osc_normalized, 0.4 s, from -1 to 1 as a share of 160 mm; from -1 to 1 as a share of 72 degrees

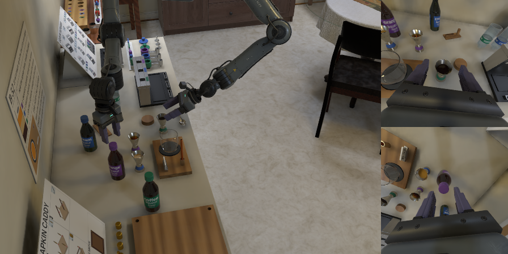R 621 -78 213, 0 0 -100, 88 -47 0, 46. L 303 45 109, 26 -83 -50, -95 -30 0, 74. Base. Camera 1776 506 1251, -76 -18 -62, -22 98 -3

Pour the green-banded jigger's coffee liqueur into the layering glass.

[0.000, 0.000, 0.000, 0.000, 0.000, 0.000, 0.03, 0.043, -0.142, -0.161, 0.000, 0.000, 0.000, -0.57, 0.000, 0.000, 0.000]
